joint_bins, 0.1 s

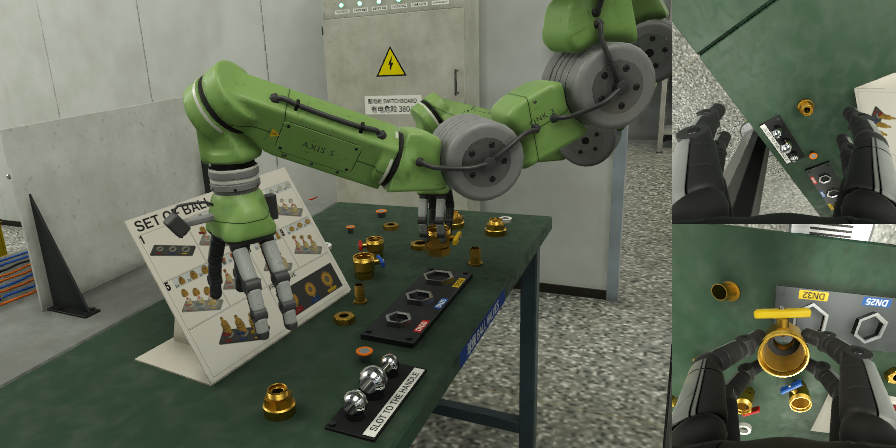R joints 3 -29 49 83 132 131 33, 397 -215 104, -1 -1 -100, -11 99 -1, 38, tips 19 -28 146, 18 27 146, -18 26 146, -18 -27 146. L joints 35 -15 67 61 118 151 -128, 414 433 214, 0 0 -100, 86 -51 0, 126, tips 18 74 147, 18 -74 147, -18 -74 147, -18 74 147. Torso joints 845. Base. Camera -46 1013 532, 47 -83 -29, -88 -47 -8

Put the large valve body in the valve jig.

122 128 122 131 131 124 143 47 128 128 128 128 128 128 128 128 128 128 128 128 128 128 128 128 128 128 128 255 128 128 128 128 128 128 128 128 128 128 128 128 128 128 128 128
